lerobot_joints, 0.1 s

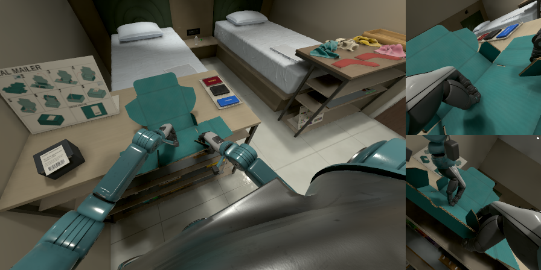R joints -13 16 -10 128 2 -45 23, 419 -187 38, 37 19 -91, 93 1 38, 36, tips 15 22 124, 21 78 126, 4 68 125. L joints 44 2 -55 76 17 -53 37, 535 -81 17, 3 -24 -97, -92 38 -12, 0, tips 14 -44 123, 20 -49 125, 5 -47 122. Torso joints 315. Base. Head -27 53. Camera 128 -32 563, 54 -27 -80, -45 -89 0
{"right_j1.pos": -13.4, "right_j2.pos": 16.4, "right_j3.pos": -10.1, "right_j4.pos": 127.8, "right_j5.pos": 1.9, "right_j6.pos": -45.1, "right_j7.pos": 22.7, "right_grip.pos": 37, "right_thumb_x.pos": 15.2, "right_thumb_y.pos": 22.4, "right_thumb_z.pos": 124.4, "right_index_x.pos": 21.1, "right_index_y.pos": 78.2, "right_index_z.pos": 125.7, "right_middle_x.pos": 4.0, "right_middle_y.pos": 67.6, "right_middle_z.pos": 125.4, "left_j1.pos": 43.7, "left_j2.pos": 2.3, "left_j3.pos": -54.9, "left_j4.pos": 75.8, "left_j5.pos": 16.7, "left_j6.pos": -53.2, "left_j7.pos": 36.8, "left_grip.pos": 0, "left_thumb_x.pos": 13.7, "left_thumb_y.pos": -43.5, "left_thumb_z.pos": 122.7, "left_index_x.pos": 20.4, "left_index_y.pos": -48.8, "left_index_z.pos": 124.6, "left_middle_x.pos": 5.4, "left_middle_y.pos": -47.5, "left_middle_z.pos": 122.3, "t1.pos": 315.5, "forward.pos": 0.0, "left.pos": 0.0, "turn_left.pos": 0.0, "pan.pos": -26.9, "tilt.pos": 53.3}

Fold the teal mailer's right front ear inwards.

{"right_j1.pos": -13.0, "right_j2.pos": 15.3, "right_j3.pos": -10.6, "right_j4.pos": 127.9, "right_j5.pos": 1.1, "right_j6.pos": -46.0, "right_j7.pos": 22.8, "right_grip.pos": 31, "right_thumb_x.pos": 15.2, "right_thumb_y.pos": 26.4, "right_thumb_z.pos": 124.4, "right_index_x.pos": 21.7, "right_index_y.pos": 78.2, "right_index_z.pos": 125.7, "right_middle_x.pos": 4.0, "right_middle_y.pos": 62.6, "right_middle_z.pos": 125.4, "left_j1.pos": 43.2, "left_j2.pos": 1.8, "left_j3.pos": -55.3, "left_j4.pos": 73.0, "left_j5.pos": 17.0, "left_j6.pos": -51.3, "left_j7.pos": 36.4, "left_grip.pos": 0, "left_thumb_x.pos": 18.7, "left_thumb_y.pos": -71.0, "left_thumb_z.pos": 108.7, "left_index_x.pos": 19.3, "left_index_y.pos": -30.2, "left_index_z.pos": 114.8, "left_middle_x.pos": 5.1, "left_middle_y.pos": -40.4, "left_middle_z.pos": 119.6, "t1.pos": 314.7, "forward.pos": 0.0, "left.pos": -0.1, "turn_left.pos": 0.0, "pan.pos": -26.9, "tilt.pos": 53.3}
